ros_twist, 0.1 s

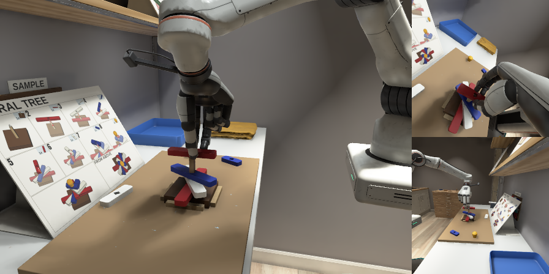R 557 324 148, 2 -1 -100, 9 -100 2, 21, tips 21 45 177, 34 87 178, 9 88 178, -14 61 79, -31 59 73. Base. Camera 310 901 354, 35 -90 -28, -93 -36 0

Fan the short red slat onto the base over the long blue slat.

twist: {linear: {x: -0.003, y: -0.001, z: -0.060}, angular: {x: 0.00, y: 0.00, z: 0.00}}
gripper: {position: 0.006}
thumb: {thumb_x: 0.000, thumb_y: 0.000, thumb_z: 0.000}
index: {index_x: 0.000, index_y: 0.000, index_z: 0.000}
middle: {middle_x: 0.000, middle_y: 0.000, middle_z: 0.000}
ring: {ring_x: 0.000, ring_y: 0.000, ring_z: 0.000}
little: {little_x: 0.000, little_y: 0.000, little_z: 0.000}
cmd_vel: {linear: {x: 0.000, y: 0.000}, angular: {z: 0.00}}
